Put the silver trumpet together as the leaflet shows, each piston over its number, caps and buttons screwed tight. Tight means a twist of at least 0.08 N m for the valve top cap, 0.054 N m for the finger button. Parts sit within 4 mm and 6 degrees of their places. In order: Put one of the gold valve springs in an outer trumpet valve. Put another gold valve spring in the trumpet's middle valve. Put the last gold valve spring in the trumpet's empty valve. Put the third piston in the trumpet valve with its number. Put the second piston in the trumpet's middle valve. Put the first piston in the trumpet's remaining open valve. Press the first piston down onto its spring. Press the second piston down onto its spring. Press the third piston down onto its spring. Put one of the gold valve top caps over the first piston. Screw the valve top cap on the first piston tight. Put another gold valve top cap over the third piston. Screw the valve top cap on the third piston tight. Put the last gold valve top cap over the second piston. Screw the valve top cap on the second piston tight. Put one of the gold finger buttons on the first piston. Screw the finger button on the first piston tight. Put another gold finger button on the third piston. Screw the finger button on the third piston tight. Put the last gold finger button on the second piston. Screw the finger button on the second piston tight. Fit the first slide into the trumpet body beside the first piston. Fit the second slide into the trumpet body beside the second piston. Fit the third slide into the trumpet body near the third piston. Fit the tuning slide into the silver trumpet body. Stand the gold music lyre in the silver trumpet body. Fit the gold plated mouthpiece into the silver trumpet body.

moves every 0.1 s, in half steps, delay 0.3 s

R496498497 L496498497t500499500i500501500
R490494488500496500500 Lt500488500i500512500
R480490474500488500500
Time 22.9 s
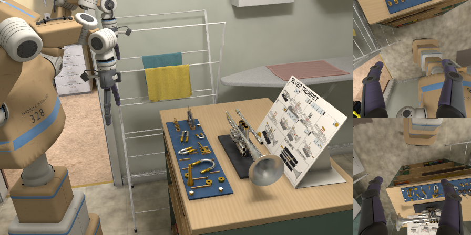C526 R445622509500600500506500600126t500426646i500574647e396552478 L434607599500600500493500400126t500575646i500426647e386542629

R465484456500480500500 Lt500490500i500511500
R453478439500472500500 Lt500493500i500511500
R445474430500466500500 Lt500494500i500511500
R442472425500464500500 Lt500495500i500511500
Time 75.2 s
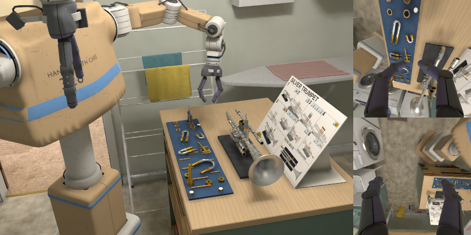C526 R454557400500600500484500599126t500426646i500574647e400493389 L527655598489597480594516529025t500521646i500480647e489559612

L443552575520512488500
L455552559518516490500
L469544537514516492500
L482532518510512494500
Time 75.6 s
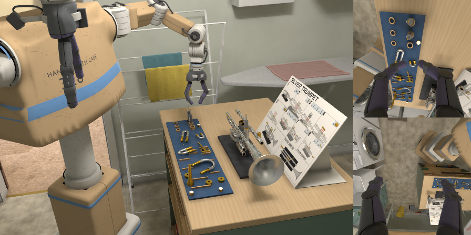C526 R454557400500600500484500599126t500426646i500574647e400493389 L515665614496600492597506524025t500521646i500480647e476560619

L492518506506508496500
L496508502
L496502498e510496498
Le510494498
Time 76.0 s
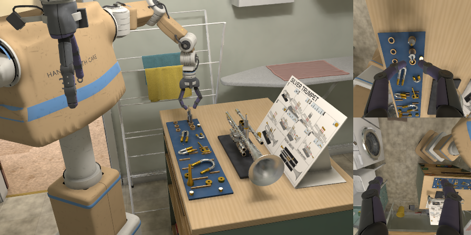C526 R455557400500600500484500599126t500426646i500574647e400493389 L512673620500600500599500515025t500521646i500480647e476561619

hold
hold
L498496500
hold
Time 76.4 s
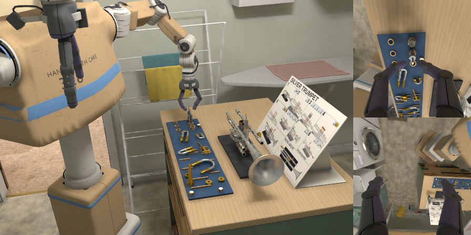C526 R455557400500600500484500599126t500426646i500574647e400493389 L511674620500600500599500515025t500521646i500480647e477560619

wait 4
L498496498
hold
hold
L500514498502500500500
L500530498
L500536498
L498536498
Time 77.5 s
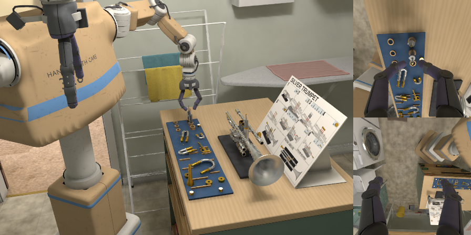C526 R454557400500600500484500599126t500426646i500574647e400493389 L512676620500600500599500515025t500521646i500480647e478560618

L496528498
L496520500t500495500i500505500
L496510500
Lt500495500i500505500
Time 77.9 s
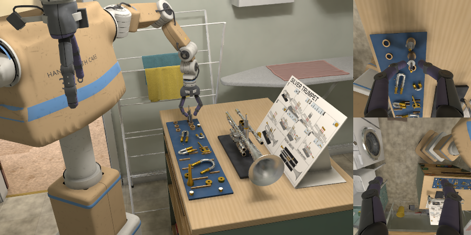C526 R455557400500600500484500599126t500426646i500574647e400493389 L512684620499600501599500515024t500521646i500480647e485564615

L498498498t500496499i500505498
Lt500490496i500514494
Lt500485494i500521491
hold
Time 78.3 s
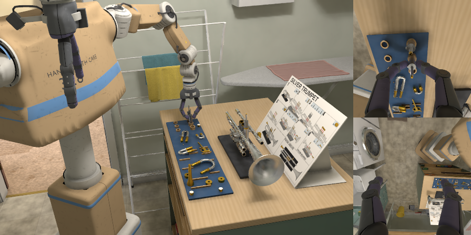C526 R454557400500600500484500599126t500426646i500574647e400493389 L512685620500600501599500515014t500515646i500485647e486565614

L498494498t500484493i500523489
L498480498t500476487i500535479
L498464496t500474485i500538476
L506452488t500473484i500539475
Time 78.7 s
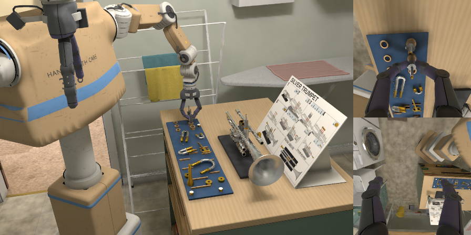C526 R455557400500600500484500599126t500426646i500574647e400493389 L512684620500600501599500515010t500513645i500486646e486565614

L516444476
L533442451t500474485
L549442429
L561444415
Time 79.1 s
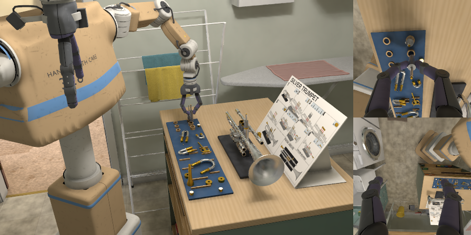C526 R454557400500600500484500599126t500426646i500574647e400493389 L515674616500600501599500515009t500512645i500487646e480561617

L563446411500500500500
L564448409
L562452409
L562456409
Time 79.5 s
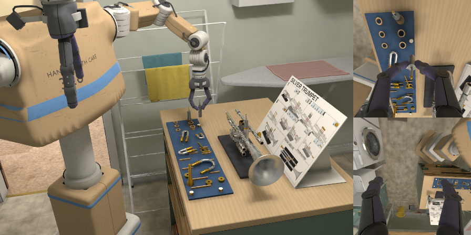C526 R455557400500600500484500599126t500426646i500574647e400493389 L526664600500600501599500515009t500512645i500487646e486560614

L564456407
L564458407
L562462409
L565466409e567486413
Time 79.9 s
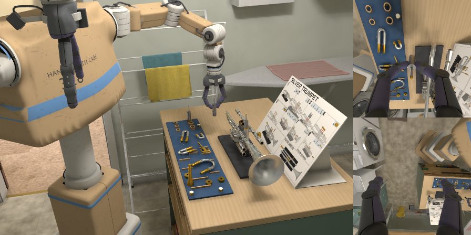C526 R455557400500600500484500599126t500426646i500574647e400493389 L543654578500600501599500515009t500512645i500487646e500560604

L562470407e564476403
L555478421e548478405
L545488435
L525500460
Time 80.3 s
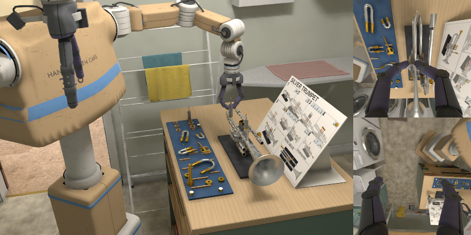C526 R455557400500600500484500599126t500426646i500574647e400493389 L555648561499600501599500515009t500512645i500487646e513557586

L510508480
L504506492
hold
L496500500
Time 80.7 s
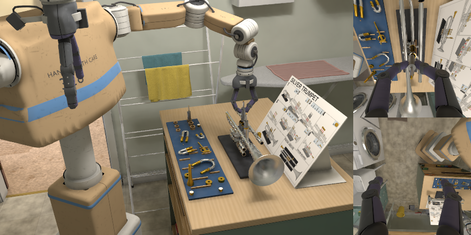C526 R455557400500600500484500599126t500426646i500574647e399493389 L563649551500600501599500515009t500512645i500487646e518557574

L496498498
hold
hold
L496496500
